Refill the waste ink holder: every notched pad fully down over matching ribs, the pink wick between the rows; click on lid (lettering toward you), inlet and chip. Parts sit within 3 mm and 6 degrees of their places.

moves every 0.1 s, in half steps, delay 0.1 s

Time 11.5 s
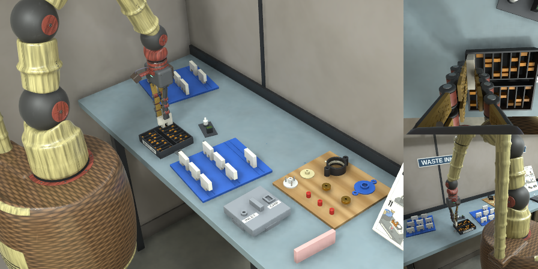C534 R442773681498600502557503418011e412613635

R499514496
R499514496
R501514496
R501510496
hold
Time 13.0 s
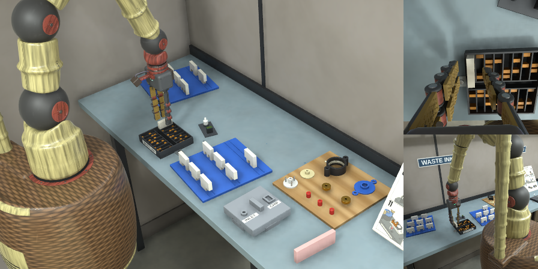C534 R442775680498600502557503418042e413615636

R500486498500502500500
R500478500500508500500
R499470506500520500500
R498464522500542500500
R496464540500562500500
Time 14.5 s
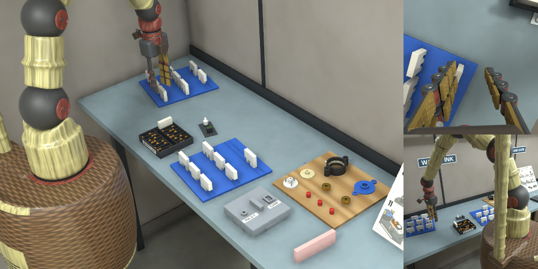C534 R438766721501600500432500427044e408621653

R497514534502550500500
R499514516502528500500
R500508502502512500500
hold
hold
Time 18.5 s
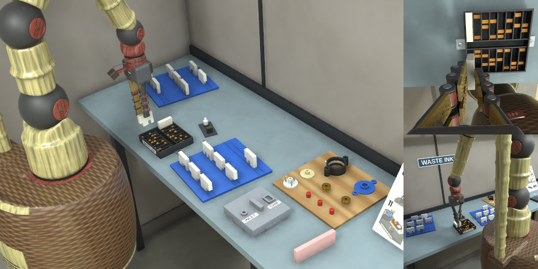C534 R428762671500600499558500418011e400604623

hold
hold
R502512498502500502500
R503524496504500503500
R503530496504500503500
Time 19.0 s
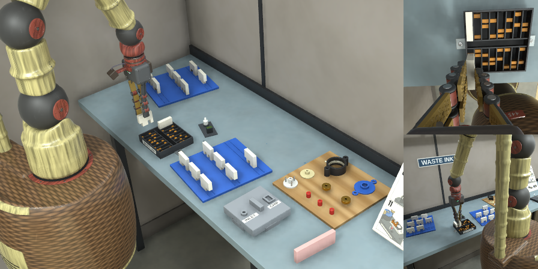C534 R428763671499600500558500418011e400604623

R501526496
R499524496
R498520498
R500516498
R500514498
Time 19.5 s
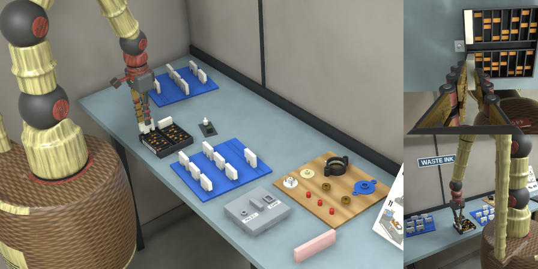C534 R428770670498600501558502418011e404608628

R499514496
R500514498
R500520498
R502518498
R502514498
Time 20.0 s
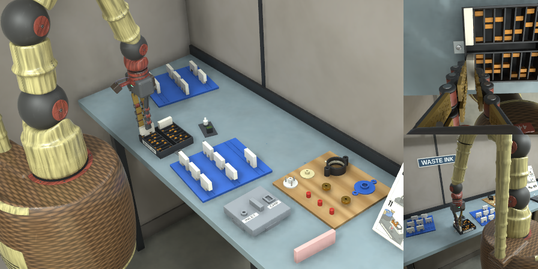C534 R428774670498600501557502418011e406611631

R501514496
R501510496
hold
hold
R500500498500500500533
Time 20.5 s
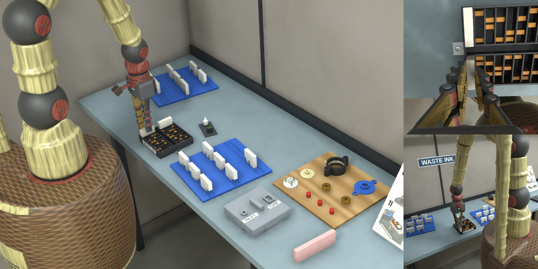C534 R428776670498600501557502418011e407612632

R500496498
R501494496
R501492496
hold
R500490498
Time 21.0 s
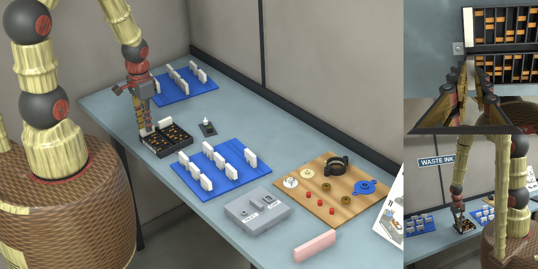C534 R428776670498600501557502418011e406612632

R502488498
R500488498
R501490496
R500488498
R501474504500496500500
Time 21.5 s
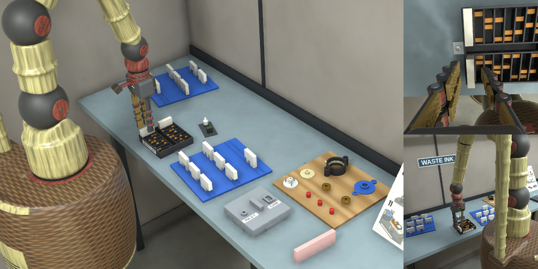C534 R428774670498600501557502418038e406611631

R501460515500490500500
R507454546500478498500
R511460578500466500500
R515474605498456500500
R519488616498452500500
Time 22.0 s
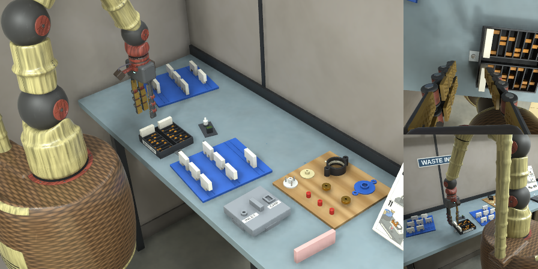C534 R430766682498600501571502430044e403608630

R518496620500450498500
R518496620502452500500
R517494618502452498500
R519496618502452498500
R517496618502450498500
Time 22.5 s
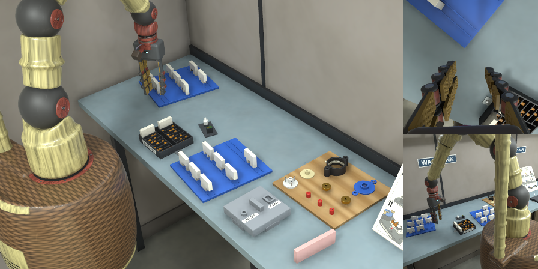C534 R434765713499600499594501466044e406617647

R518496620502450500500
R516496620502452498500
R518496620502452498500
R518496620504452499500
R519496618504452499500
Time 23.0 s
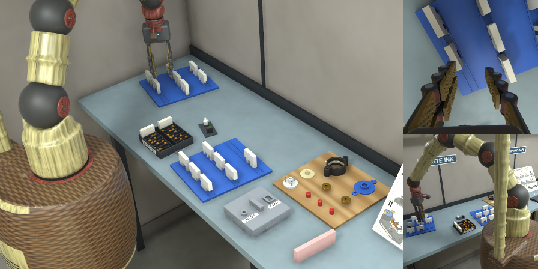C534 R439765744500600498600501509044e409630665

R517502608502454498500
R513510595502460498500
R509518565502472498500
R505522534504484499500
R502512509
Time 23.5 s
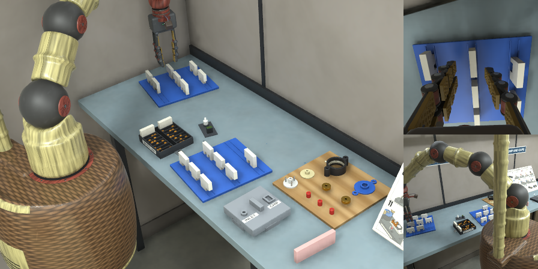C534 R442769768500600498591500541044e411648680

R500502498502498500500
hold
hold
hold
R500508498502500500463
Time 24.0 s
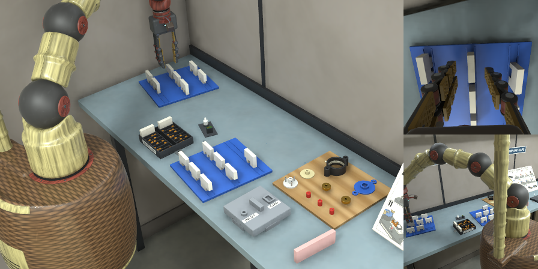C534 R443770769500600499590500543044e411650681

R498520498
R498526498
R498520498
R500508498
hold
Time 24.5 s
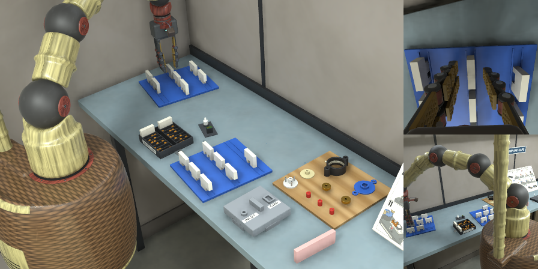C534 R442776769500600500590500543035e412653682

hold
hold
hold
hold
hold
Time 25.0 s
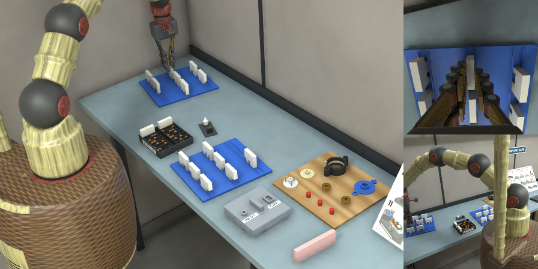C534 R442776769500600500590500543011e412653682

hold
R499496496500500500504
hold
R499494496
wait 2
R500496498
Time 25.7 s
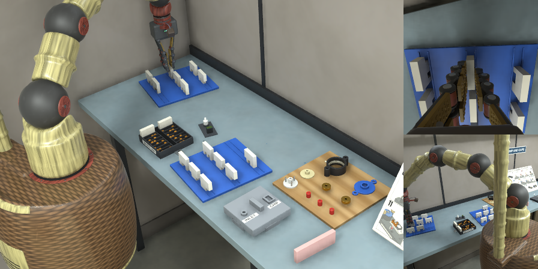C534 R442776769500600500590500543011e412653682

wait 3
R499476496
R499452494500502500500
R498424487500510500500
R498416471500520500500
R494426440500532500500
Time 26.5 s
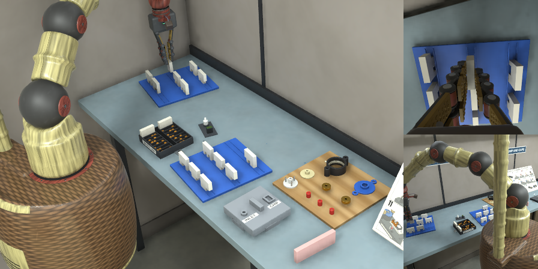C534 R442766768500600500592500539011e411648680

R490446410500540500500
R487470385500544502500
R484486376498546502500
R485496372498548502500
R485498372498548502500
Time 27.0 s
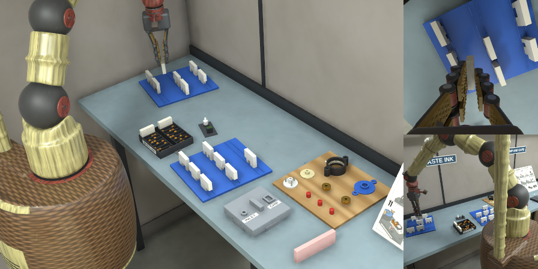C534 R439757743500600501600500504011e408628663

R485498372498546502500
R485498372498546502500
R487498373498546500500
R487498373498548500500
R485498372498548502500
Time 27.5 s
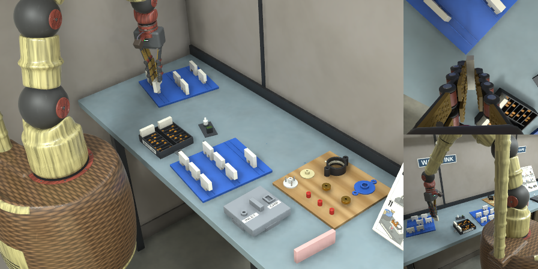C534 R436757712500600501593500463011e405614645

R485496372500546502500
R485498372500546502500
R487500375498546500500
R487504383498544500500
R489512396498538502500
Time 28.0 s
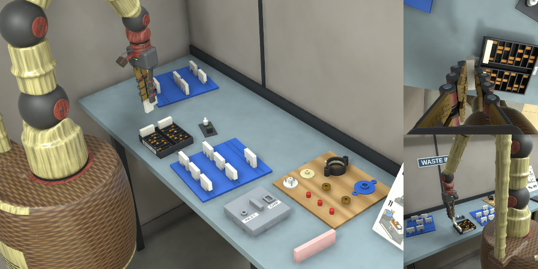C534 R432757680500600501570501429011e400605626

R492520427498526502500
R498524459498516500500
R499516484
hold
hold
